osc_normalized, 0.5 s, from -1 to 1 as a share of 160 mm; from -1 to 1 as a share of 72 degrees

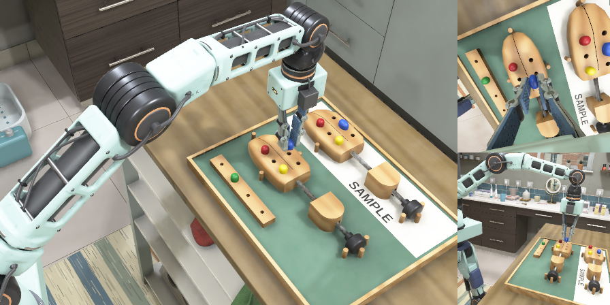R 637 209 114, 0 0 -100, 99 15 0, 16. Base. Camera 232 -545 1012, 23 63 -74, 94 -33 1

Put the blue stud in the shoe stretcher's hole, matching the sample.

[0.031, 0.016, -0.054, -0.001, 0.004, 0.054, 1.00, 0.000, 0.000, 0.000]
